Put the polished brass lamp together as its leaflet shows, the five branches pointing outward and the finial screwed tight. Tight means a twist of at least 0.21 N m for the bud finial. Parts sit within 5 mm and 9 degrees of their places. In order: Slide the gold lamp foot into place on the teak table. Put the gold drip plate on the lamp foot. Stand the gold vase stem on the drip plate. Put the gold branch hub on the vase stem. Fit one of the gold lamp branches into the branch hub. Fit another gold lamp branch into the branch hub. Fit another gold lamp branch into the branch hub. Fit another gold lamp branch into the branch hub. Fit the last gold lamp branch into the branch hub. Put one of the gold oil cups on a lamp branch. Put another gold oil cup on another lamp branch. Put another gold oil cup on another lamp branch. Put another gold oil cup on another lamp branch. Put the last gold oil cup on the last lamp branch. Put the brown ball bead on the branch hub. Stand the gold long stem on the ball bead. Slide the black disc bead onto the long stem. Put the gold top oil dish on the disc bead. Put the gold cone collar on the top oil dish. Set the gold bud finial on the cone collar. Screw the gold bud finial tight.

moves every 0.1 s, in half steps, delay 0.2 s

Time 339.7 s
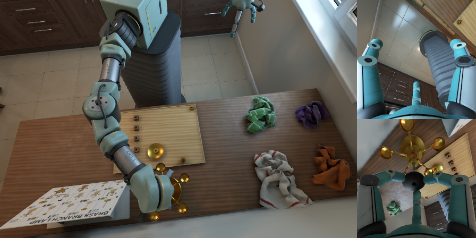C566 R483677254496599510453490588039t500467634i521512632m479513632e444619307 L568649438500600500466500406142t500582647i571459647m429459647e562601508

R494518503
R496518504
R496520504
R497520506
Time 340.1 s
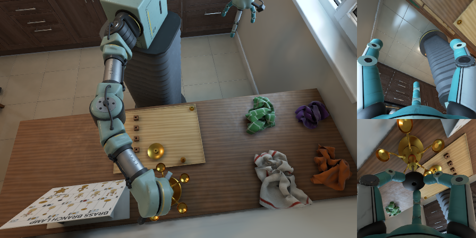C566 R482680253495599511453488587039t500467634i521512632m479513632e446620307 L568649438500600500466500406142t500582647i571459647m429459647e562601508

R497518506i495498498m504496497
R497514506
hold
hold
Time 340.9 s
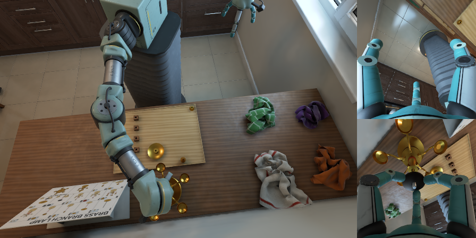C566 R482684253495599511453488587039t500467634i521513632m478513632e445622307 L568649438500600500466500406142t500582647i571459647m429459647e562601508

hold
hold
R497494506
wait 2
R497506506
R497518506
R497534506
R497544506
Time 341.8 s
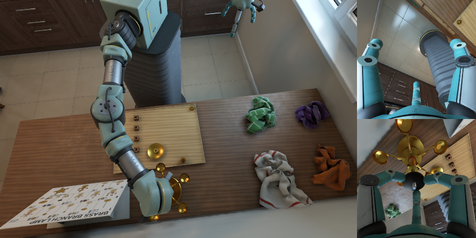C566 R482686253495599511453488587039t500467634i521513632m478513632e445623306 L568649438500600500466500406142t500582647i571459647m429459647e562601508

R497542506
R497534506
R497524506
R497516506
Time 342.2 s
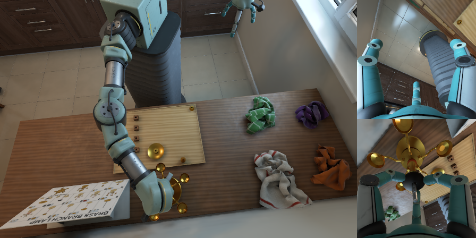C566 R482693253495599511453488587039t500467634i520513632m478513632e445626306 L568649438500600500466500406142t500582647i571459647m429459647e562601508

Ri496496497m505497497
R497502506
hold
hold
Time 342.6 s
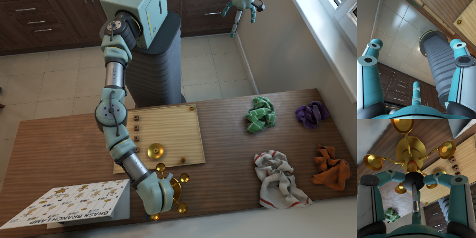C566 R482696254495599511453488587039t500467634i521512632m478513632e445627306 L568649438500600500466500406142t500582647i571459647m429459647e562601508

hold
Rt500503499i497498498m504497498
Rt500501499i499499499m501499499
Rt500499501i501500500m499500500
Rt500498503i502501500m498501500
Rt500497504i503502500m497502500
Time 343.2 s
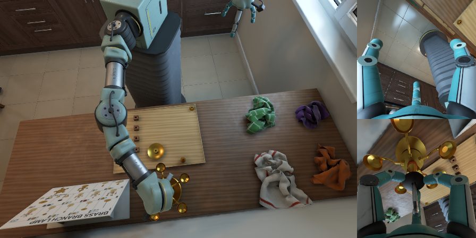C566 R482696254495599511453488587040t500466634i521512632m478513632e445627306 L568649438500600500466500406142t500582647i571459647m429459647e562601508

Rt500496505i504502500m496502500
Rt500496504m497502500
Rt500501498i506503503m495503503
Rt500505495
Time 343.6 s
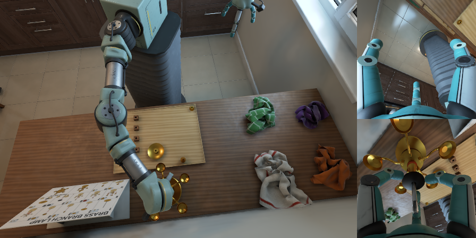C566 R482696254495599511453488587049t500461640i524514632m474515632e445627306 L568649438500600500466500406142t500582647i571459647m429459647e562601508

R499496504
hold
R499486504
R497472506t500501499
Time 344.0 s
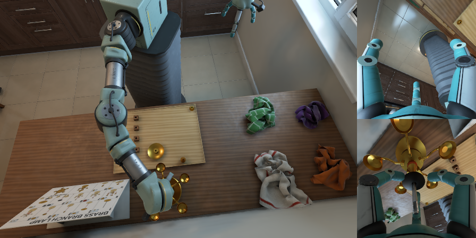C566 R482696254495599511453488587052t500465635i529517635m471517635e445627306 L568649438500600500466500406142t500582647i571459647m429459647e562601508

R497456506
R497444506
R496428504
R496414507t500500501
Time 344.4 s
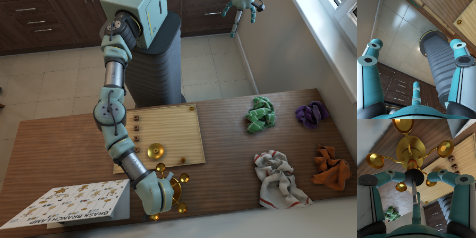C566 R482691254496599511453489587051t500466634i529517635m471517635e445625306 L568649438500600500466500406142t500582647i571459647m429459647e562601508

R491412527
R483426552499498499500
R471464579496496499500
R465504598494494497500
